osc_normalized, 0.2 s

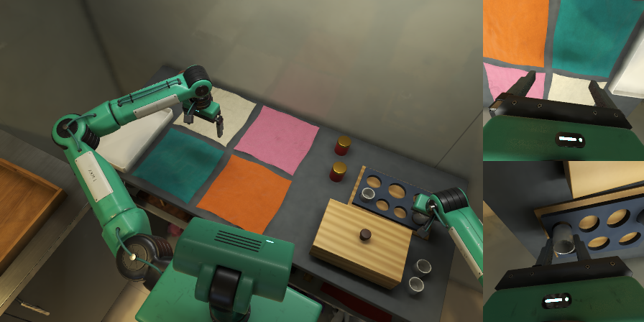R 649 -369 66, 31 0 -95, 0 100 0, 41. L 544 384 187, 0 0 -100, 0 100 0, 110. Base. Camera -57 -93 1132, 48 27 -84, 48 -88 -1

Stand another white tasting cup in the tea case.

[-0.008, -0.006, -0.013, 0.000, 0.000, 0.000, 0.37, 0.000, 0.000, 0.000, 0.000, 0.000, 0.000, -1.00, 0.000, 0.000, 0.000]
